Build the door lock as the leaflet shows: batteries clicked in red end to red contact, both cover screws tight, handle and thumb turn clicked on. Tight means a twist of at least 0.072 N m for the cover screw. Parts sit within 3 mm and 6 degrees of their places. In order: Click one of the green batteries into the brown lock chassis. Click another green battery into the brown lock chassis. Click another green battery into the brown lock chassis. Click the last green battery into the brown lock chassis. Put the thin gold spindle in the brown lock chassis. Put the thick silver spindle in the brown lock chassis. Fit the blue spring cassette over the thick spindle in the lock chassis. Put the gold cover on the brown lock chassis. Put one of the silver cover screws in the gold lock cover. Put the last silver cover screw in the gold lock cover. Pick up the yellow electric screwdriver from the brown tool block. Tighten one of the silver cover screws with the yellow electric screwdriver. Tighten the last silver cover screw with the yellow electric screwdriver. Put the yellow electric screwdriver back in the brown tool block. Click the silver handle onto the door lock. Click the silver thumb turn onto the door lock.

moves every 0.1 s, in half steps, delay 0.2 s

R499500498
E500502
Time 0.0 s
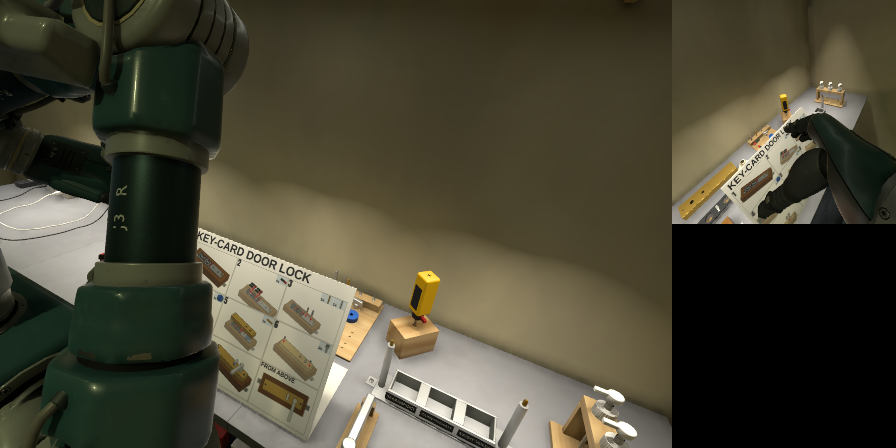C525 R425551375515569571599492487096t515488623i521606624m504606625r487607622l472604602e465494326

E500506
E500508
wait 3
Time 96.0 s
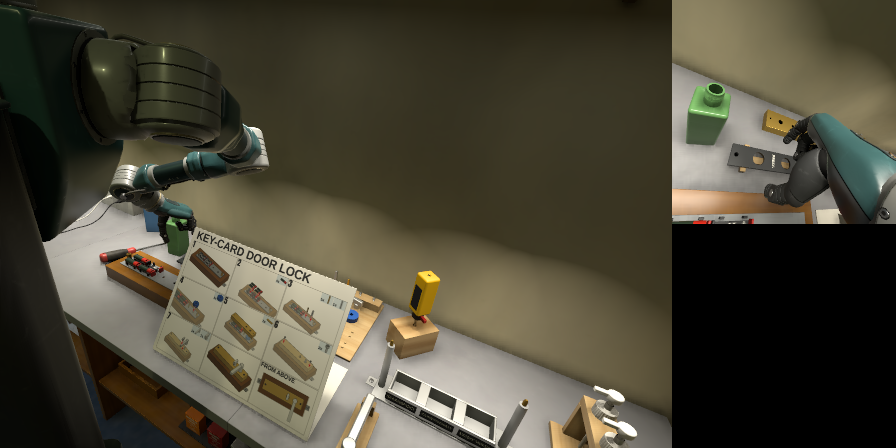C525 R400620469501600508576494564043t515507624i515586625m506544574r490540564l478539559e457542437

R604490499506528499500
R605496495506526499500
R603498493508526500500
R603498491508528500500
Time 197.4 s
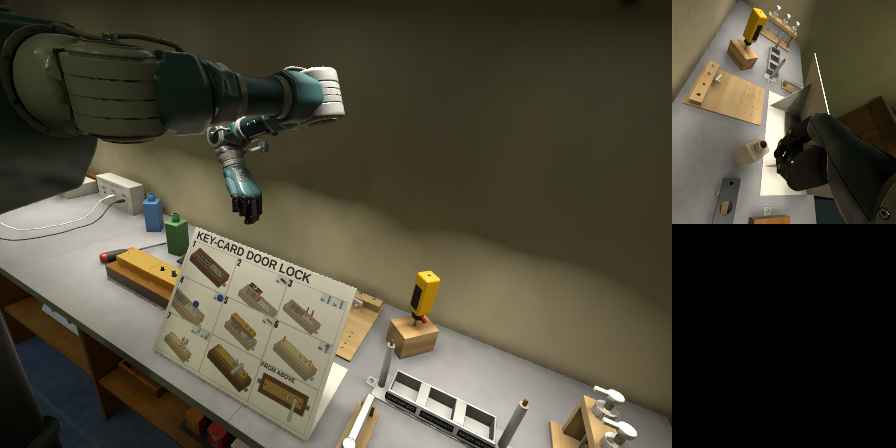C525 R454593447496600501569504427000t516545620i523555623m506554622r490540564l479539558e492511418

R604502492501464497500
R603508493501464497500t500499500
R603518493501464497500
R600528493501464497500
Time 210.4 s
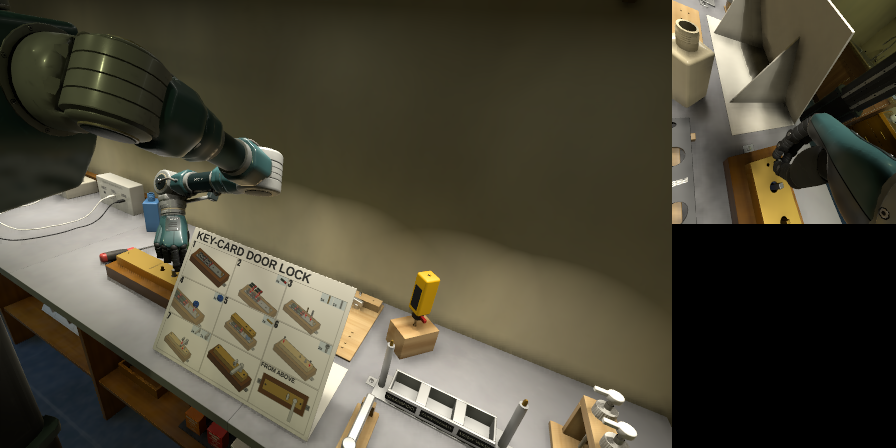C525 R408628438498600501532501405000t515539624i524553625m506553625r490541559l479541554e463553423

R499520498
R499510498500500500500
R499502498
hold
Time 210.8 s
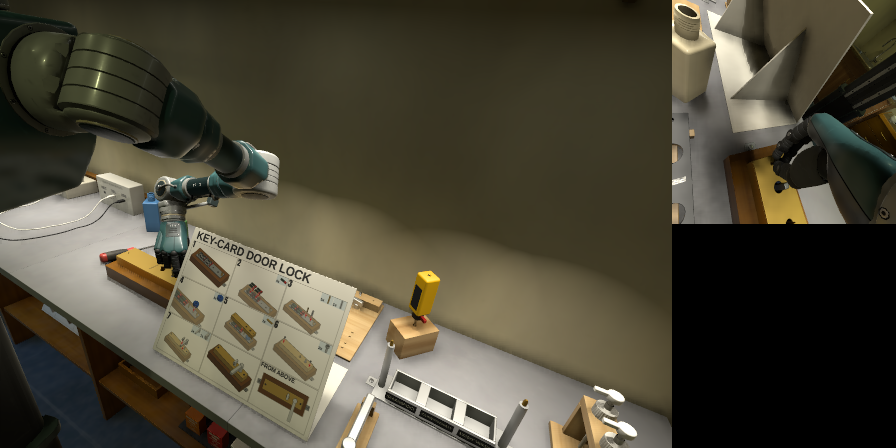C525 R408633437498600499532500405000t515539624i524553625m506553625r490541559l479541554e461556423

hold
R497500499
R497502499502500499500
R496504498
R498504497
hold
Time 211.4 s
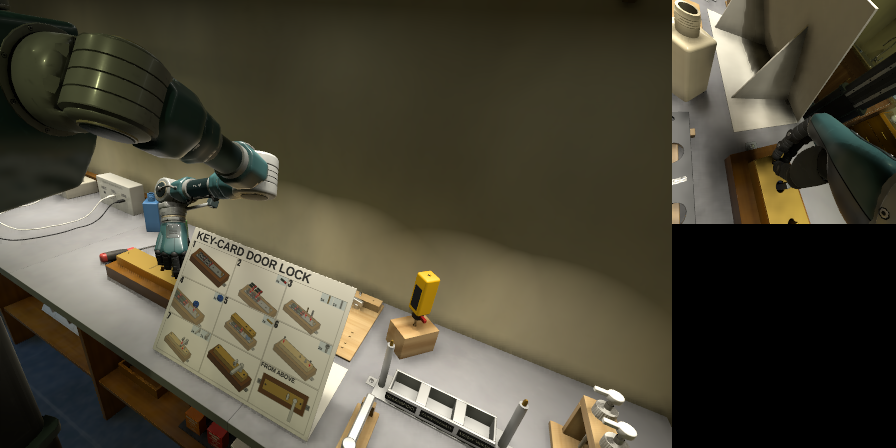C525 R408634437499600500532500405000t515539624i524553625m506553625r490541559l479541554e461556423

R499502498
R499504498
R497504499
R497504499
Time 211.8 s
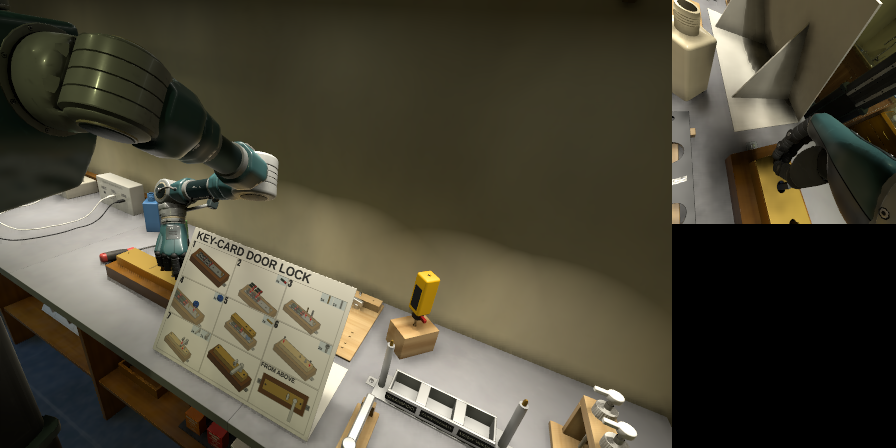C525 R408635437499600500532500405000t515539624i524553625m506553625r490541559l479541554e460556423

R498504497
R498502497
hold
hold
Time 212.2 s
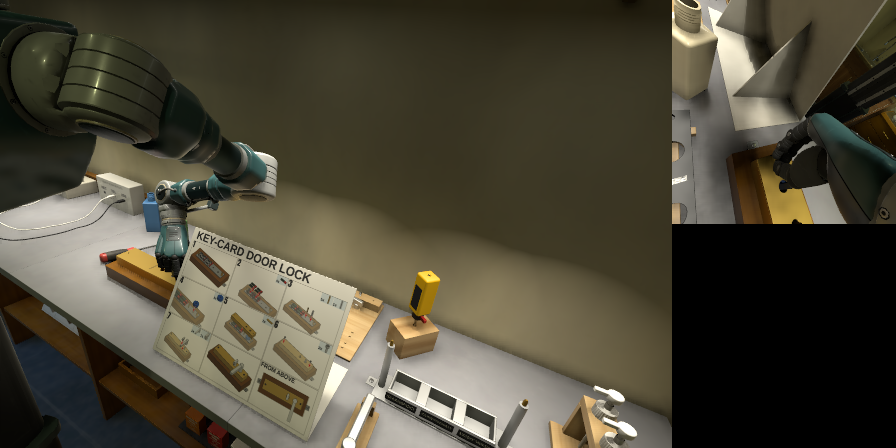C525 R408636437499600500532500405000t515539624i524553625m506553625r490541559l479541554e460557423

Rt500504499i500498499m500499499r500500501l500500501
Rt500500499i500502500m500502500r500500502l500500502
Rt500496500i500505500m500506500l500500503
Rt500495500i500506500m500507500r500500502l500498505
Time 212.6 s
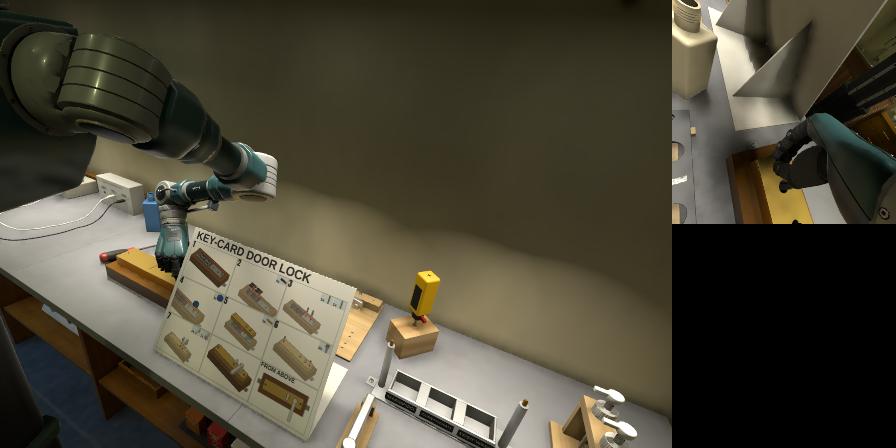C525 R408636437499600500532500405000t515539624i524553625m506553625r490541560l479541554e460557423

Rt500495501i500505500r500500502l501498503
Rl501499502
Rt500499500i500501500r500500502
hold
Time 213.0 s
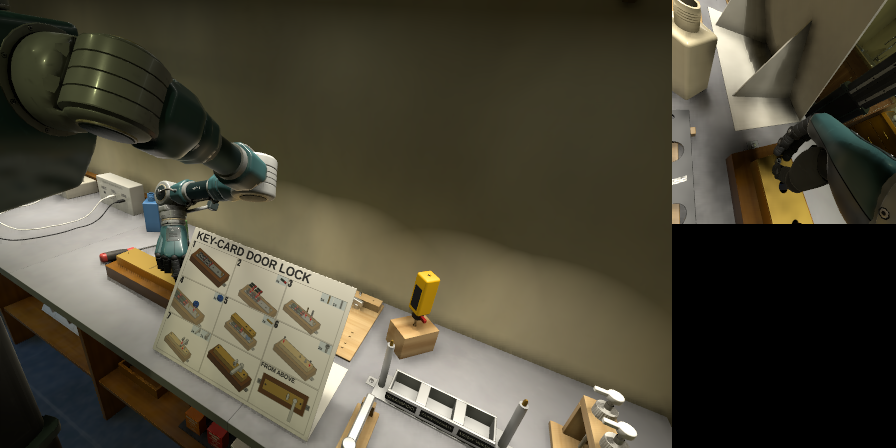C525 R408636437499600500532500405010t515534624i524559625m506560625r490541562l479539559e460557423

Rr500500502
hold
Rr500500502
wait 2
R500488500
R501466502499498498500
R509446518499490498500
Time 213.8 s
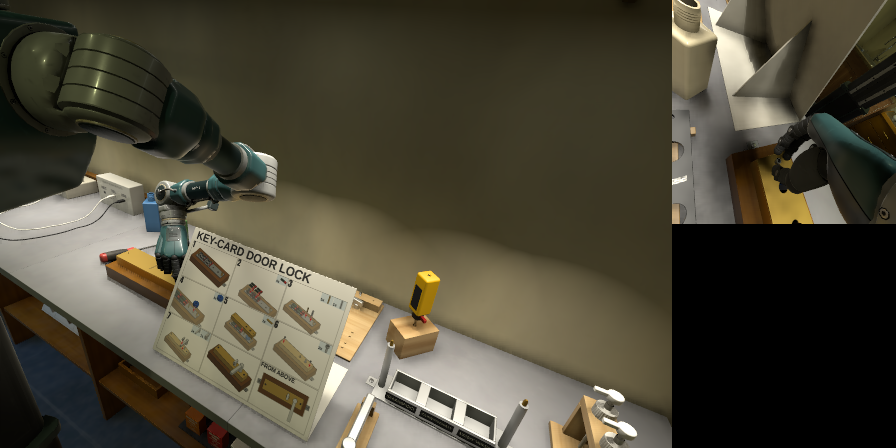C525 R408636437499600500532500405012t515533624i524560625m506561625r491541566l479539559e460557423

R523436540500480500500
R537430554500472500500e510428534
R544428562500468500500e507404541
R551432560500466500500e507402533
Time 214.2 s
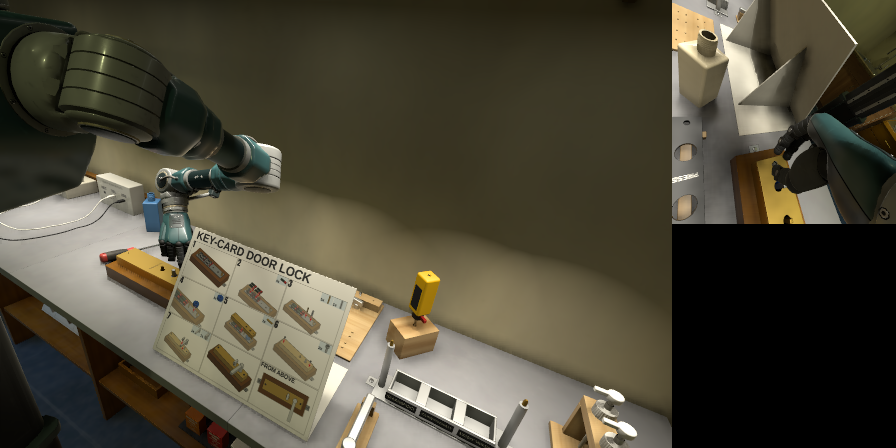C525 R411625442499600500539500408012t515533624i524560625m506561625r491541566l479539559e462551425

R562440548499464498500e517412520
R575450535499464498500
R589462524500464500500
R597476511502464499500
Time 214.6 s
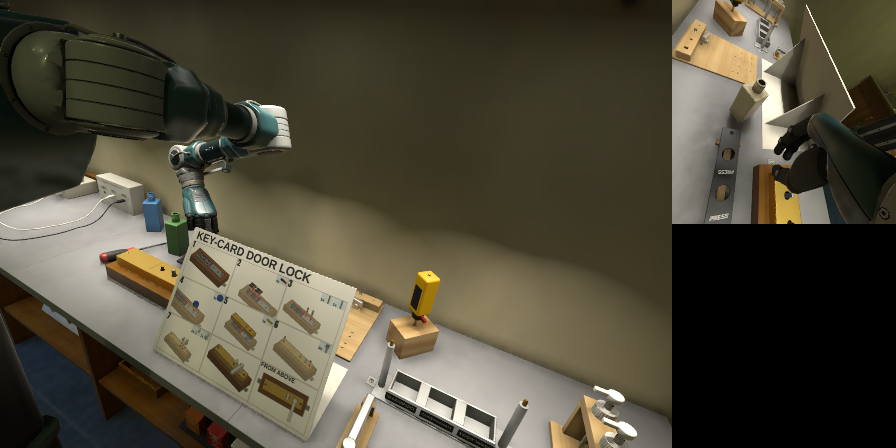C525 R423611454499600500562500421012t515533624i524560625m506561625r491541566l479539559e465530432

R603486501501464497500
R603494493499466498500
R603498491500466500500
R598498490502468499500
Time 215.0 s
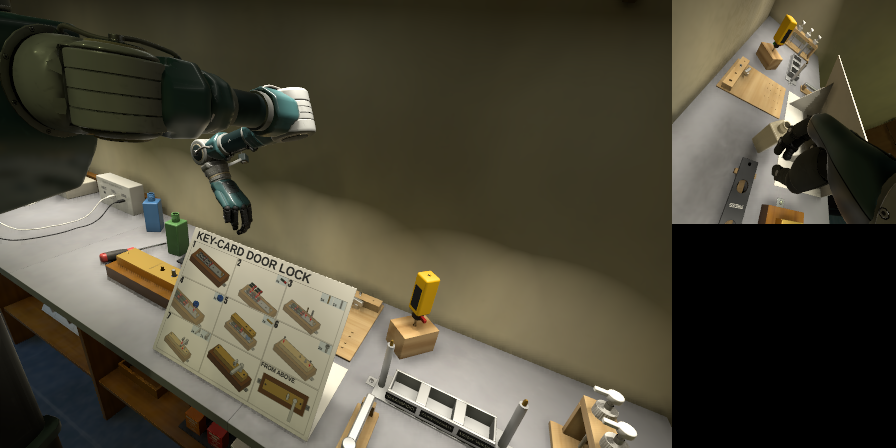C525 R447605457499600500583501444012t515533624i524560625m506561625r491541566l479539559e483520425

R591498489501472497500
R573498491499478498500
R551498494499484498500e532498468
R528498496502490499500
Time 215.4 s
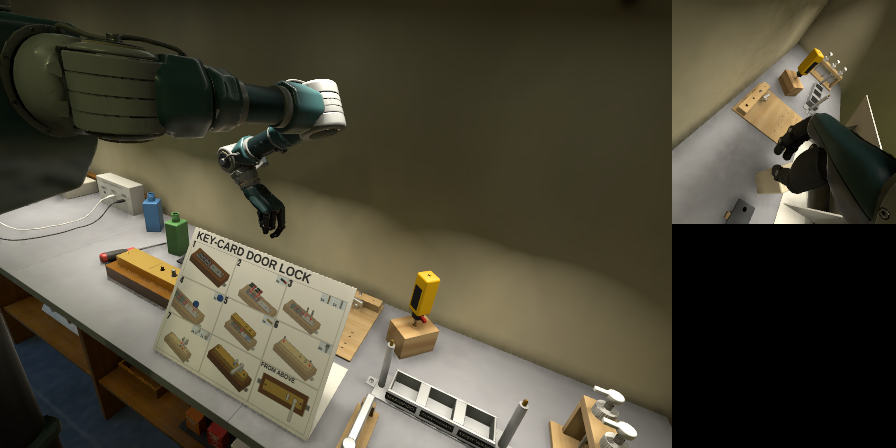C525 R468605456499600500593501464012t515533624i524560625m506561625r491541566l479539559e495516415

R509500496
hold
R496500498499500498500
hold
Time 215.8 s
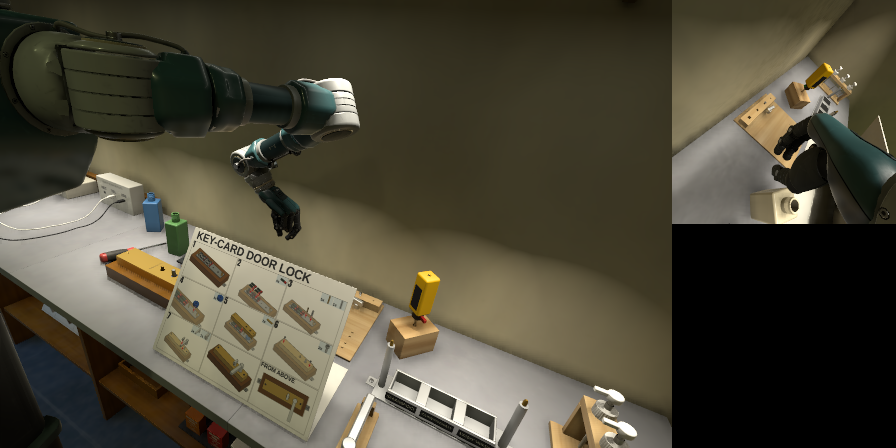C525 R474605455499600500595501470012t515533624i524560625m506561625r491541566l479539559e498516411

R497498499500500500500
hold
R498498497 B501504496
B503515485
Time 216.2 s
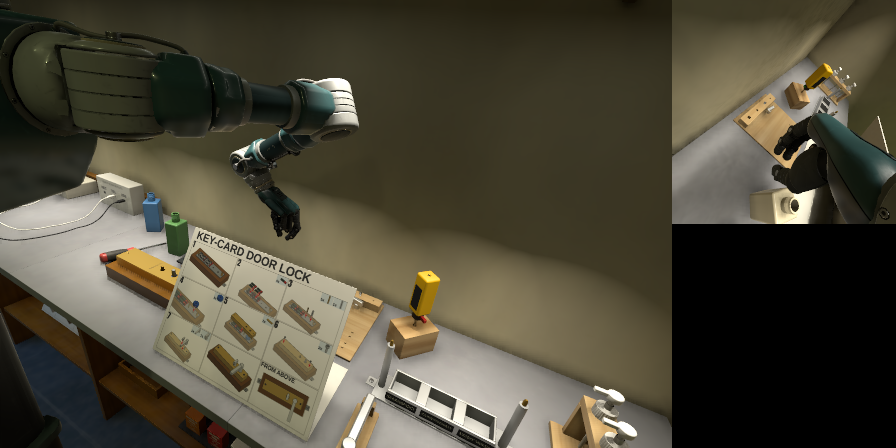C525 R474605455500600500595500470012t515533624i524560625m506561625r491541566l479539559e497516412

B505530471
B508543458
B511552450
B512555446
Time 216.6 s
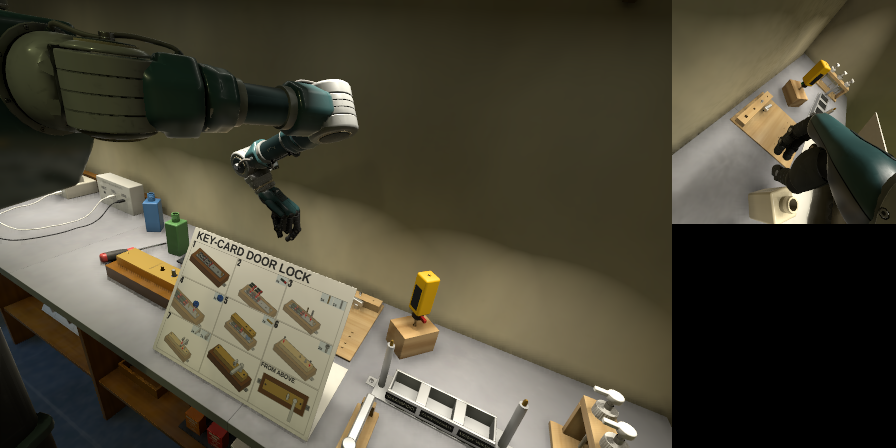C525 R473605453499600500593501464012t515533624i524560625m506561625r491541566l479539559e491516408

B511551449
B509542458
B506529470
B503514485
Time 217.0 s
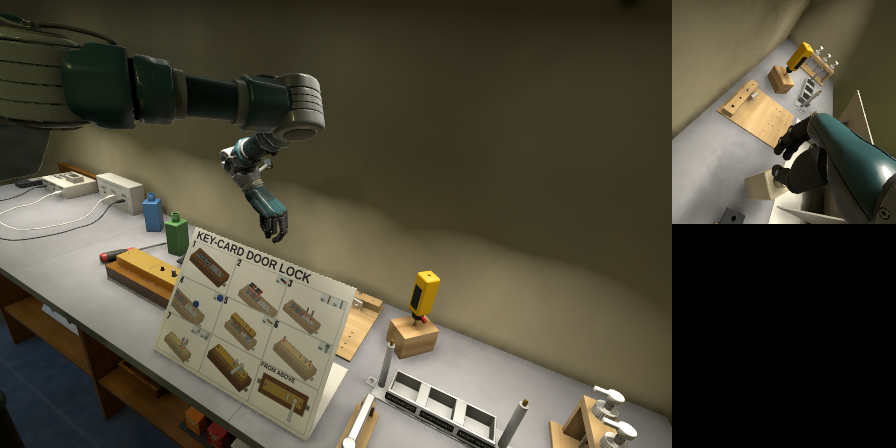C525 R466605449500600500588500452012t515533624i524560625m506561625r491541566l479539559e481516402

hold
hold
hold
hold
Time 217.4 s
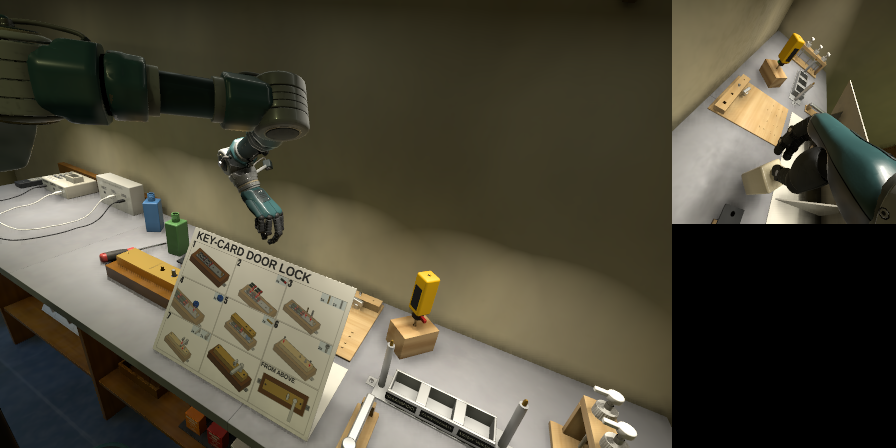C525 R465605447500600500585500447012t515533624i524560625m506561625r491541566l479539559e477516399

hold
hold
hold
hold
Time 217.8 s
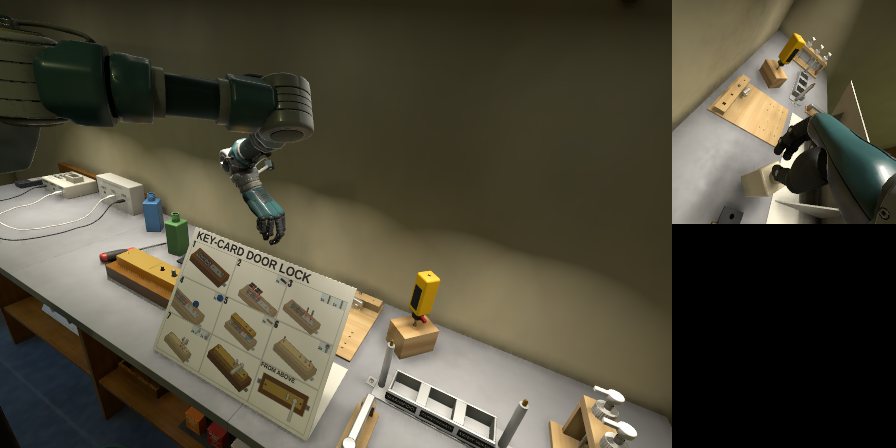C525 R465605447500600500585500447012t515533624i524560625m506561625r491541566l479539559e477516399

R518508498500492500500
R541518500500482500500
R564528499500474500500
R579534500500468500500
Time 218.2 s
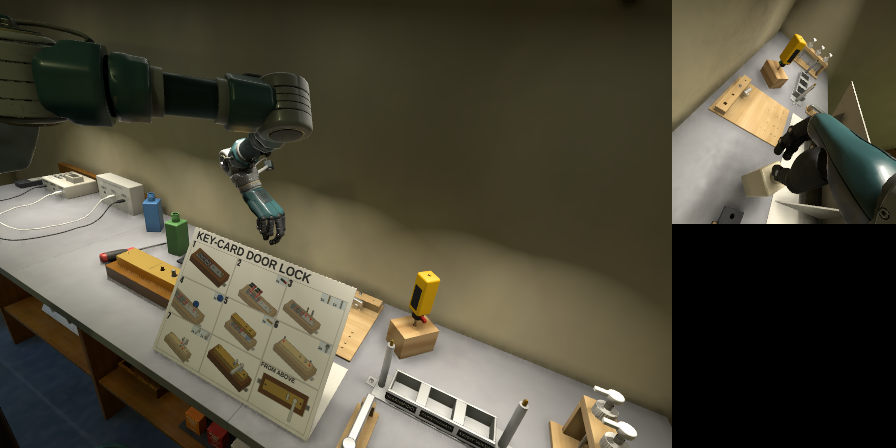C525 R466606447500600500586500449012t515533624i524560625m506561625r491541566l479539559e477516399

R588536499500464500500
R591538499501462499500e516520453
R591538499501462499500e514526456
R592540498501462499500e510520463
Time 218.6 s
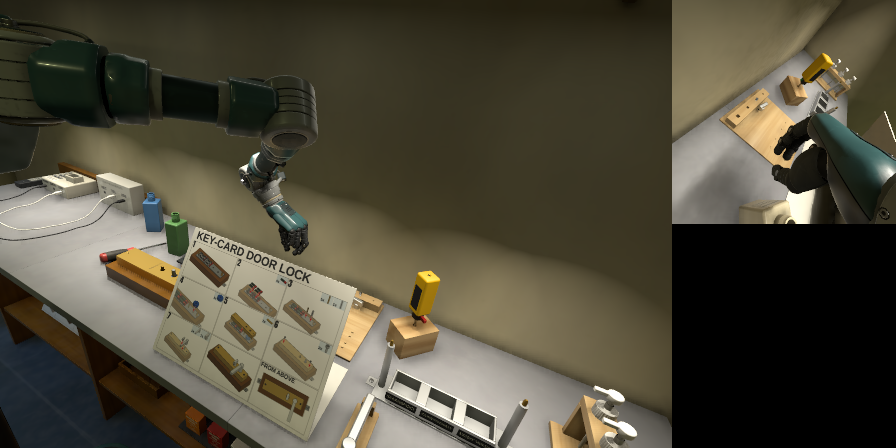C525 R486614448499600500596501473012t515533624i524560625m506561625r491541566l479539559e481519389

R592538501501462499500e506514473
R592538501501462499500e503518481
R591538499500462500500e501524484
R591538499500462500500e498538485
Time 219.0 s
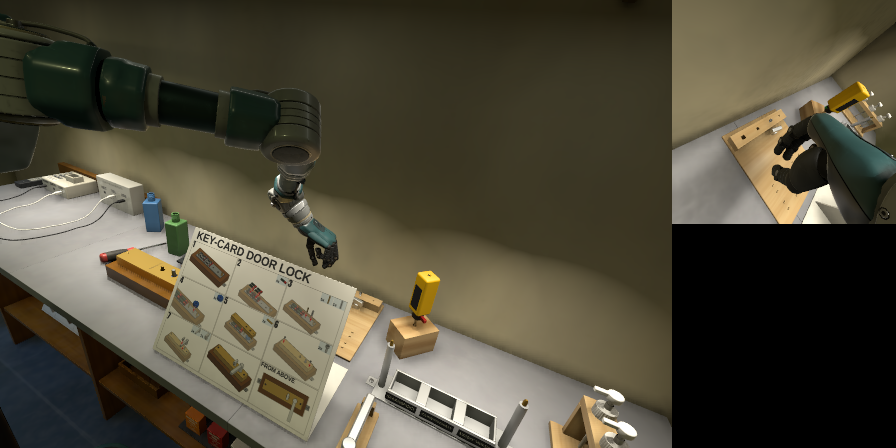C525 R504622448499600500600501498012t515533624i524560625m506561625r491541566l479539559e482521384

R585536499501464499500e494536497
R574530500501468499500
R552520502501476499500
R534512501501484499500
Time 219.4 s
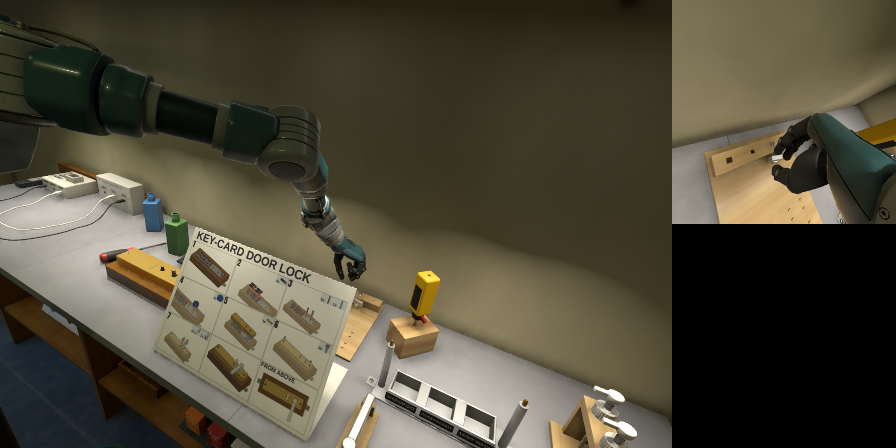C525 R524632448499600499597501525012t515533624i524560625m506561625r491541566l479539559e482528382

R517506499
R503500500
R497496500501500499500
hold
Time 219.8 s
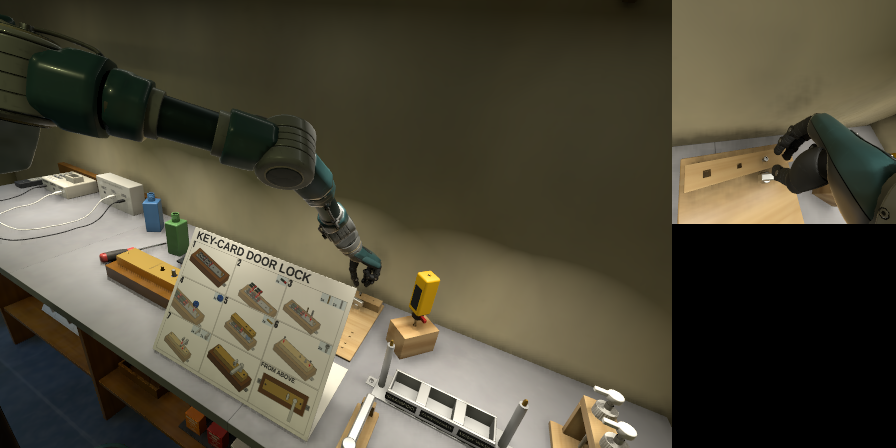C525 R533635448500600499593501538012t515533624i524560625m506561625r491541566l479539559e481531384

R496498499
R496502499
R497508500500502500500
R497510500
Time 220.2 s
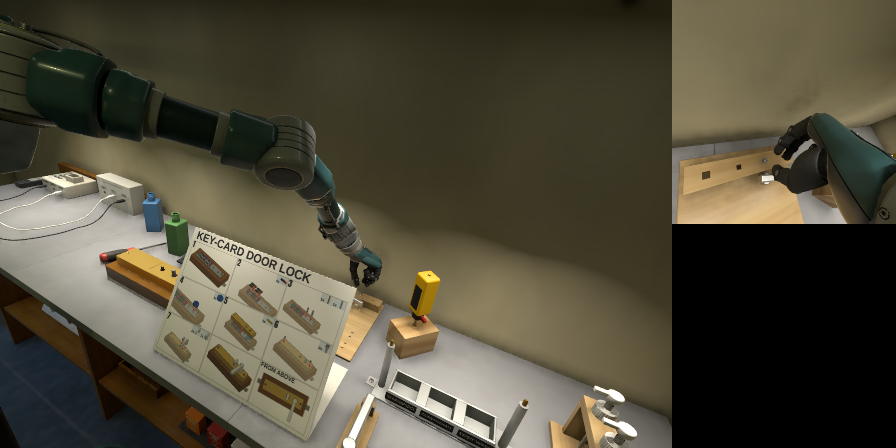C525 R533635449500600500593500538012t515533624i524560625m506561625r491541566l479539559e481531384

R496508502501502499500
R496506502503504500500
R499508501
R499508501500502500500
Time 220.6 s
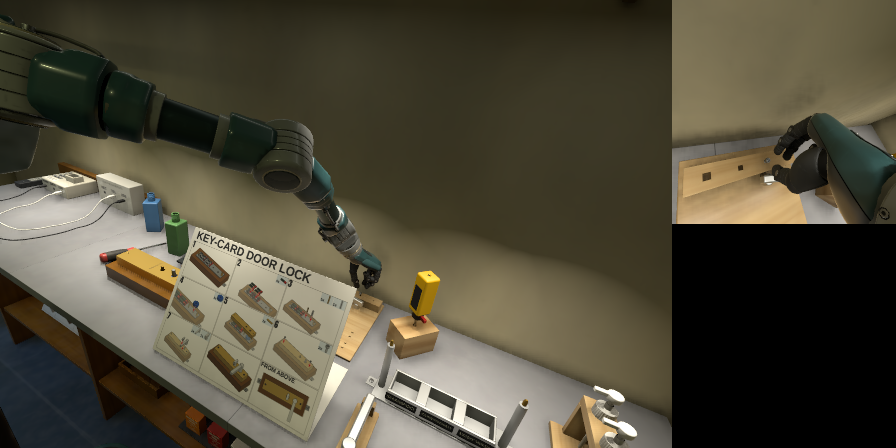C525 R533638449500600500593500537012t515533624i524560625m506561625r491541566l479539559e479533386

R497508500
R497508500501504499500
R496508502
R496508502
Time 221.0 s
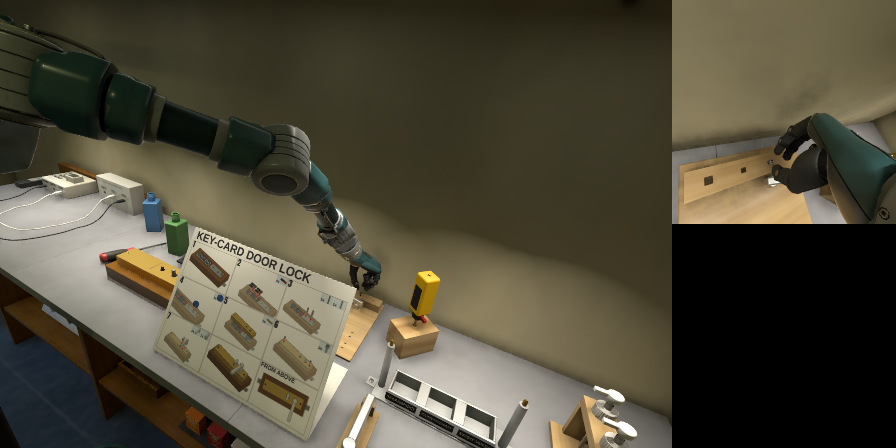C525 R534640450500600500594500535012t515533624i524560625m506561625r491541566l479539559e478536388

R497508500499502499500
R497508500
R496508502500502500500
R497506500
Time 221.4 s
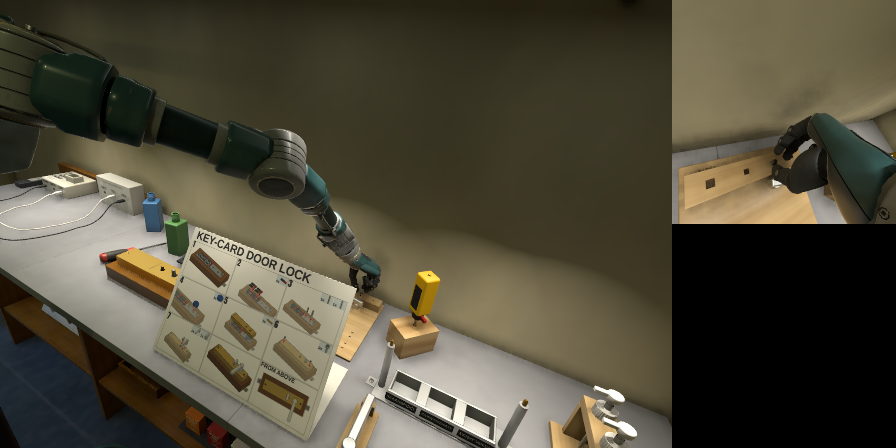C525 R534642450500600501594500533012t515533624i524560625m506561625r491541566l479539559e477538390

R496504499
R497502497
R494504497
R494502497
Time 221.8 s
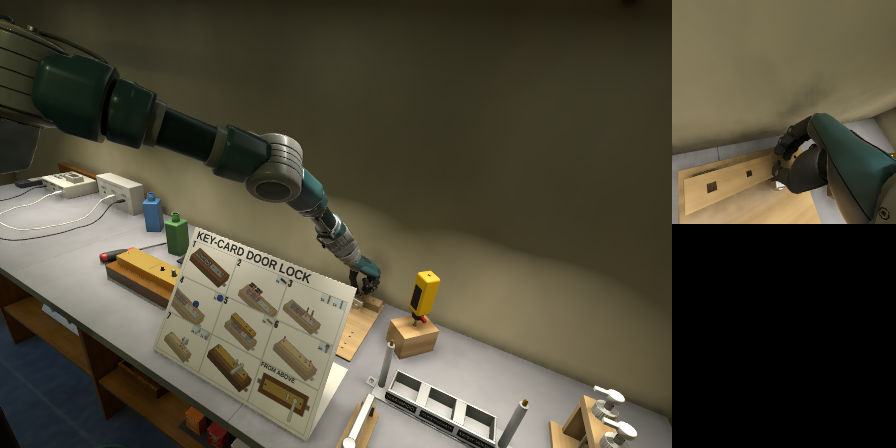C525 R534644451500600501595500532012t515533624i524560625m506561625r491541566l479539559e475541391

R496502496
R496502496
R494502497
R494496497
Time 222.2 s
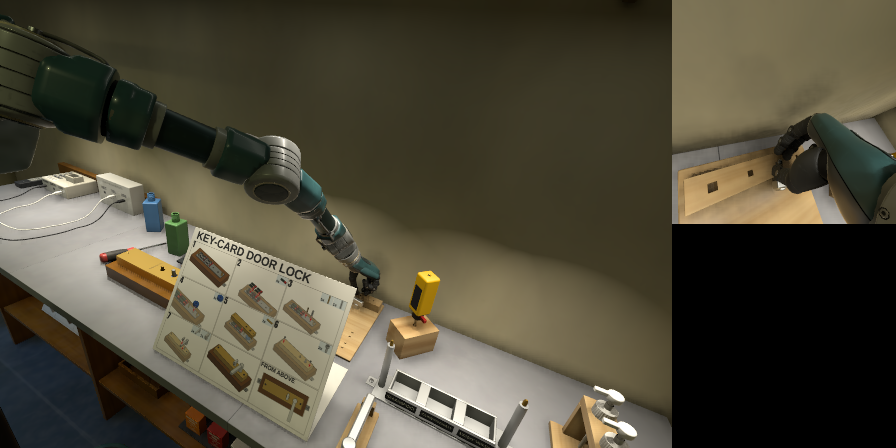C525 R534646451500600501595500532012t515533624i524560625m506561625r491541566l479539559e474542392

hold
hold
hold
hold
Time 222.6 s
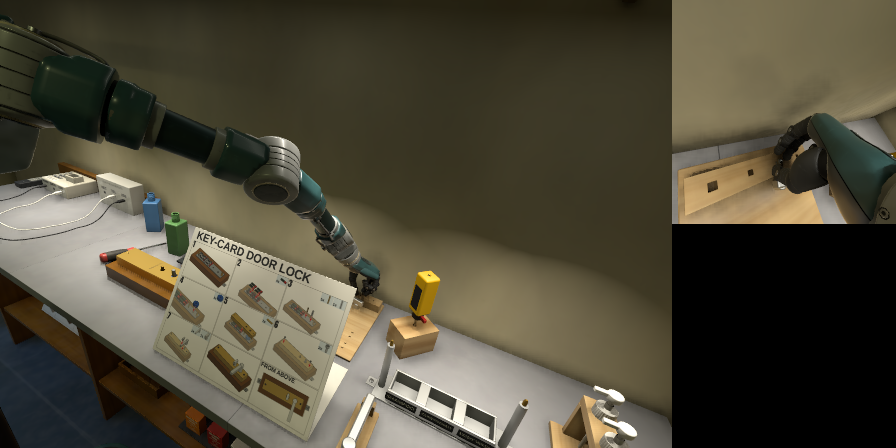C525 R534646451500600501595500532012t515534624i524560625m506561625r491541566l479539559e474542392

hold
Rt500502500i500497500m500498500
Rt500504500i500495500m500496500
Rt500504500i500495500
Rt500504500i500495500m500496500
Rt500504500i500495500m500496500
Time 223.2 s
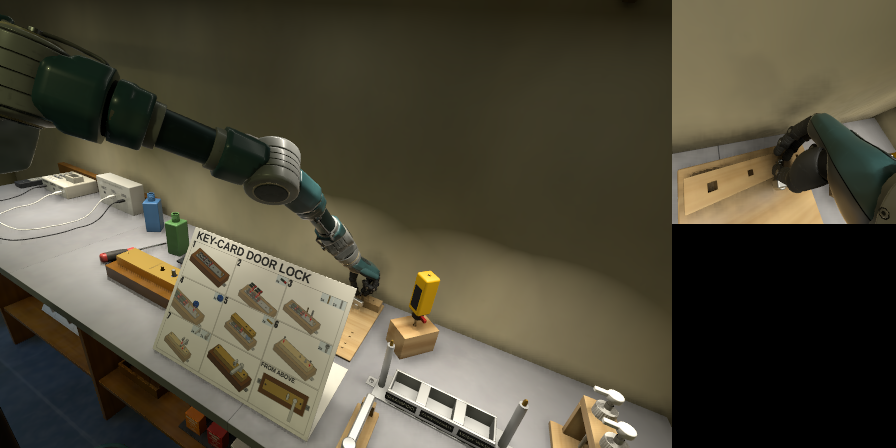C525 R534646451500600501595500532008t515535624i524558625m506559625r491541566l479539559e474542392

R496498499t500501500i500495500m500496500
Rt500503499i499499499m500499499r500500499
R494500497t501506498i499499499m500499499r499500497l500500498
Ri499501499
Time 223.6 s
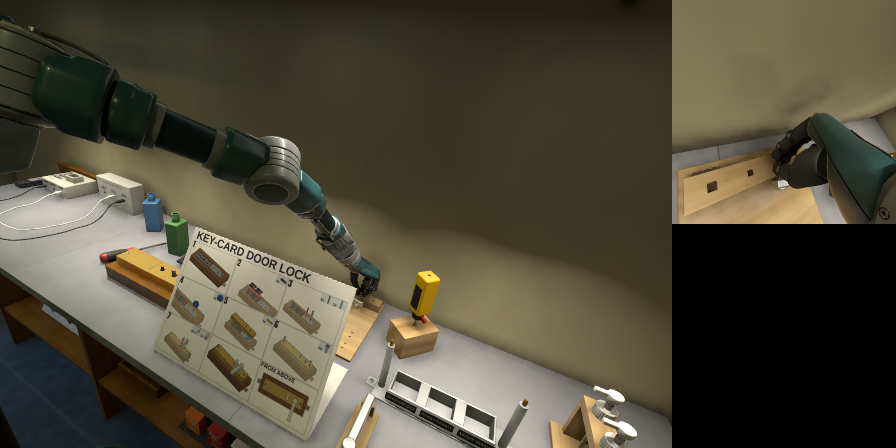C525 R534646451500600501595500532001t515537625i524552626m506555626r491541566l479539559e474542392

Rt501507498i500498499m500497499r500500497l500500497
Rr500500497
Rl501500498
Ri499498500r500500497l500501498
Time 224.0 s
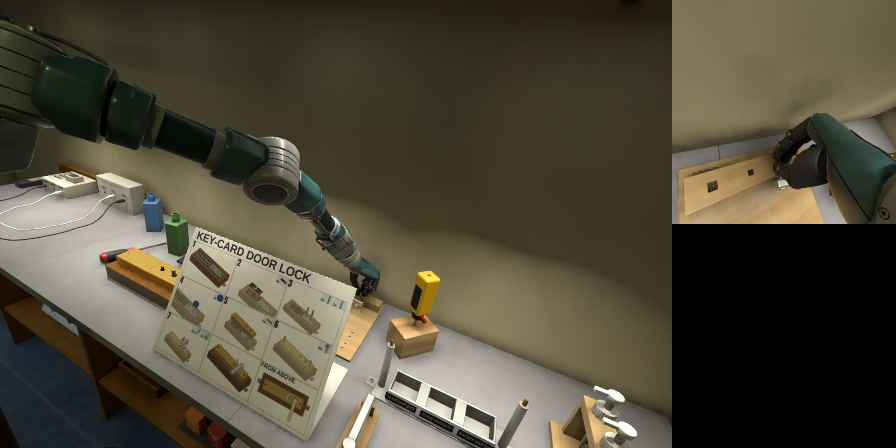C525 R534646451500600501595500532000t515539624i524553625m506556625r490541563l479539557e474542392

hold
hold
R496494499r500501499l500501499
R496492499t500505499
R494488497t499503499i500499499
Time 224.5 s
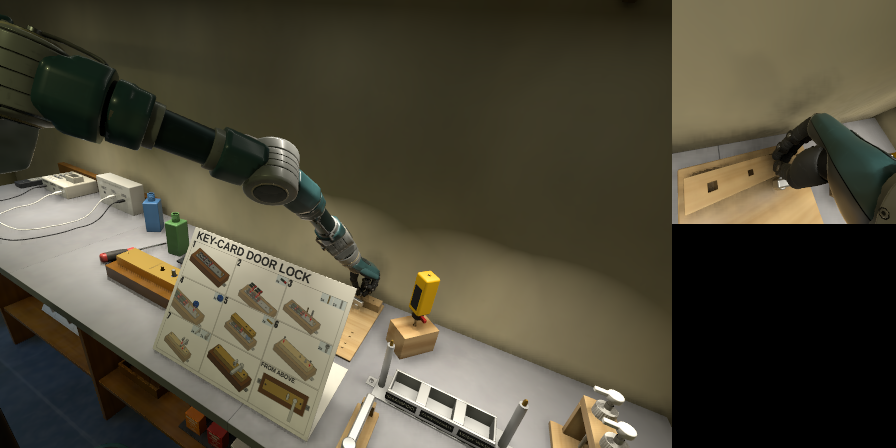C525 R534646451500600501595500532000t515539624i524552625m506556625r490540560l478540554e474542392

R494486497r500500501l501500501
R496486496
R494490497t500504499i500499500
R489492498
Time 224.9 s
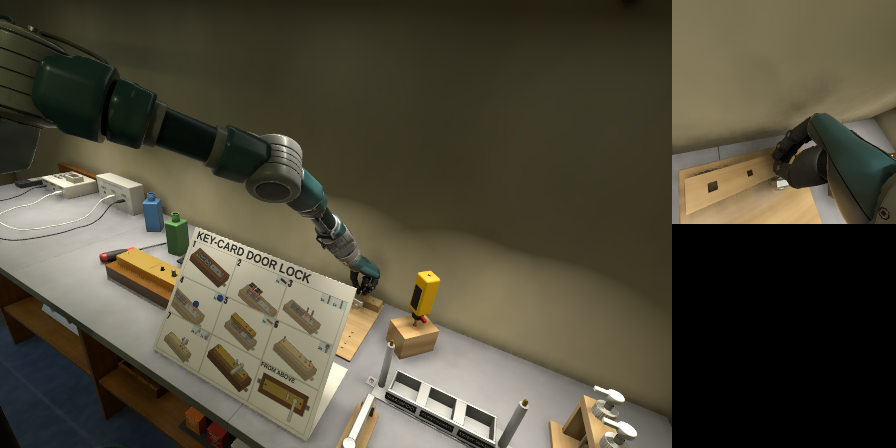C525 R534644451500600501595500532000t515539624i524552625m506555625r490541560l479541554e475540391

R483496498
R486500498
R493502496
R494502497
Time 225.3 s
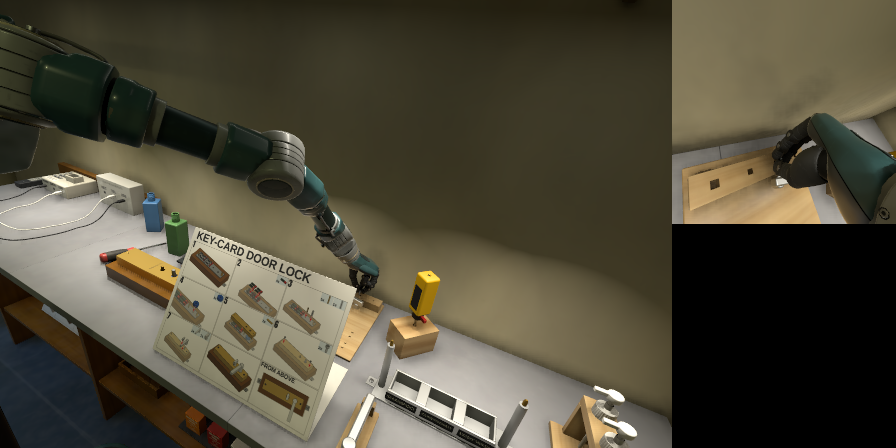C525 R533643451500600501595500532000t515539624i524553625m506555625r490541560l479541554e476539390

R494502497
hold
hold
hold
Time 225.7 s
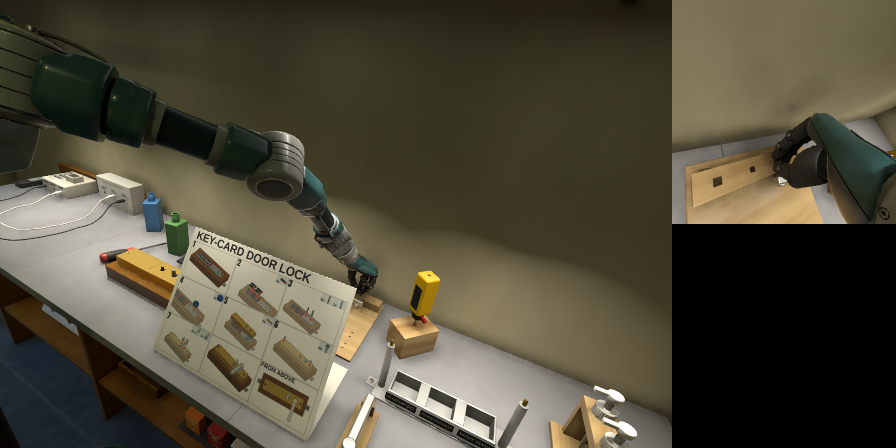C525 R532644451500600501595500532000t515539624i524553625m506555625r490541560l479541554e476539390

R496490499
R491480498500502500500
R480470495500508500500
R464460494500514500500
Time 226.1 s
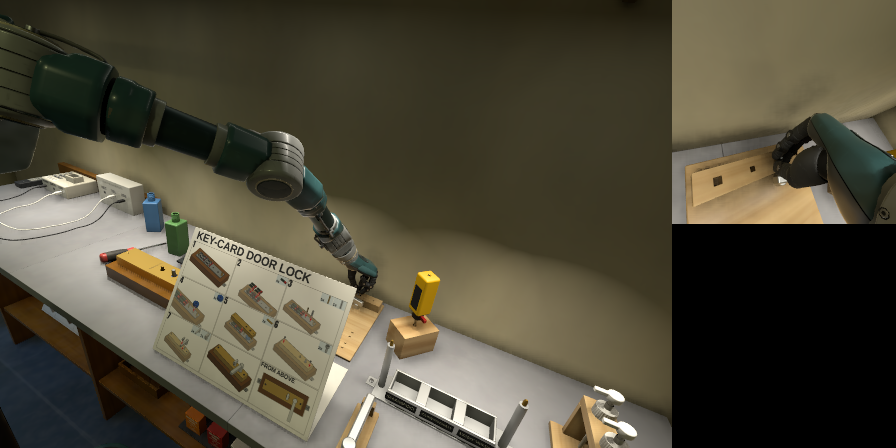C525 R532643451500600501595500532000t515539624i524553625m506555625r490541560l479541554e476539390

R443450494500524500500
R425442493500532500500
R415436492500536500500
R410436491500538500500
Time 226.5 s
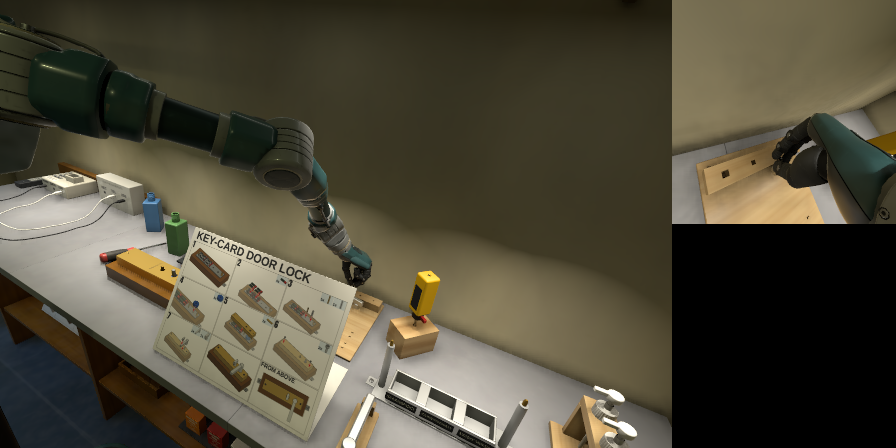C525 R525635450500600501598500521000t515539624i524553625m506555625r490541560l479541554e480531386

R410436491499538501500
R411436494499538501500
R411436494499538501500e499474513
R408438494499538501500e497474521
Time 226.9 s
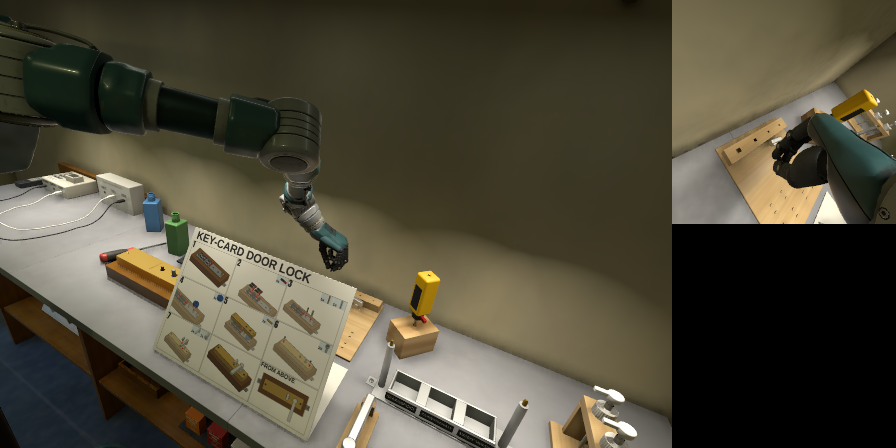C525 R507621448501600501600499494000t515539624i524553625m506555625r490541560l479541554e483523383

R406444495499538501500
R404452498499538501500
R401460501499540501500
R398468504499540501500
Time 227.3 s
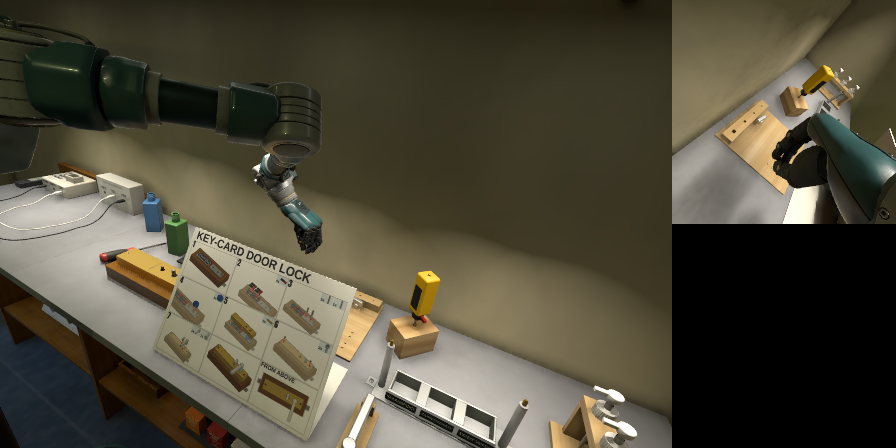C525 R488608447501600501594500466000t515539624i524553625m506555625r490541560l479541554e482518386

R394478509499538501500
R391486511499538501500e469510564
R390494513499538501500e463498569
R387498516500538503500e455488575
